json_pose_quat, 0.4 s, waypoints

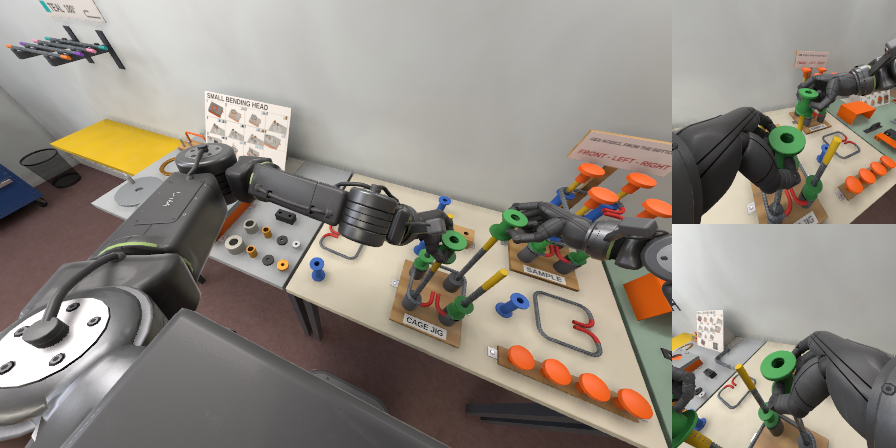R 509 -165 294, -14 80 -59, 98 19 1, 10, tips 14 22 91, 15 53 92, 5 37 54, -8 36 48, -18 35 44. L 410 -73 293, -8 -71 -70, -99 11 -1, 10, tips 15 -23 91, 15 -53 92, 5 -38 54, -8 -35 48, -18 -34 44. Base. Camera 124 29 641, 58 25 -78, 40 -92 0
{"right": {"position": [0.509, -0.165, 0.294], "rotation": [0.347, -0.567, -0.687, -0.292], "gripper": 0.010, "thumb": [0.014, 0.022, 0.091], "index": [0.015, 0.053, 0.092], "middle": [0.005, 0.037, 0.054], "ring": [-0.008, 0.036, 0.048], "little": [-0.018, 0.035, 0.044]}, "left": {"position": [0.410, -0.073, 0.293], "rotation": [0.288, 0.614, -0.687, 0.261], "gripper": 0.010, "thumb": [0.015, -0.023, 0.091], "index": [0.015, -0.053, 0.092], "middle": [0.005, -0.038, 0.054], "ring": [-0.008, -0.035, 0.048], "little": [-0.018, -0.034, 0.044]}, "base": [0.000, 0.000, 0.000]}

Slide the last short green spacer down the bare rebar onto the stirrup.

{"right": {"position": [0.509, -0.165, 0.224], "gripper": 0.000, "thumb": [0.014, 0.024, 0.090], "index": [0.016, 0.046, 0.089], "ring": [-0.008, 0.035, 0.049], "little": [-0.017, 0.034, 0.045]}, "left": {"position": [0.410, -0.073, 0.223], "gripper": 0.000, "thumb": [0.015, -0.025, 0.090], "index": [0.016, -0.049, 0.090], "middle": [0.005, -0.037, 0.054], "ring": [-0.008, -0.036, 0.048]}, "base": [-0.001, 0.001, 0.000]}
